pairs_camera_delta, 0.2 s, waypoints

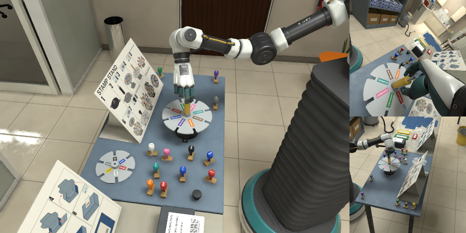R 51 -80 1050, 1 71 71, 12 70 -70, 28, tips 15 25 124, 24 68 125, 6 69 125, -10 40 66, -21 39 59. Base. Camera 888, -1 -71 -71

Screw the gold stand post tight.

position x=-1 y=+0 z=-1 rotation rx=-0.2 ry=-10.4 rz=-10.5 grip=-1 thumb thumb_x=+0 thumb_y=+0 thumb_z=+0 index index_x=+0 index_y=+0 index_z=+0 middle middle_x=-1 middle_y=-1 middle_z=+0 ring ring_x=-1 ring_y=+0 ring_z=+0 little little_x=+0 little_y=+0 little_z=+0 | base forward=+0 left=+0 turn_left=+0.0
